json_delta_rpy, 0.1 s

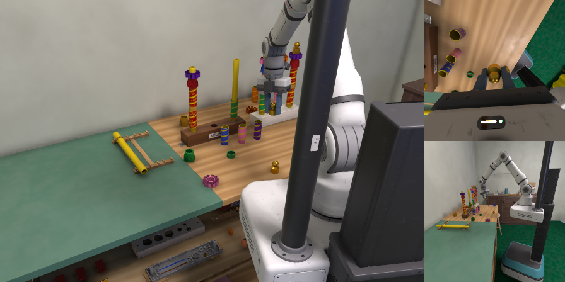R 557 11 956, -17 -3 -98, -65 -75 14, 30. Base. Camera -639 410 1547, 85 -13 -50, -14 -99 1

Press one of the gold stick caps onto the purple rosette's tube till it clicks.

{"arm": {"position": {"x": 2.6, "y": 22.6, "z": 15.2}, "rotation": {"roll": 0.1, "pitch": -0.1, "yaw": 1.8}, "grip": 0.19}}
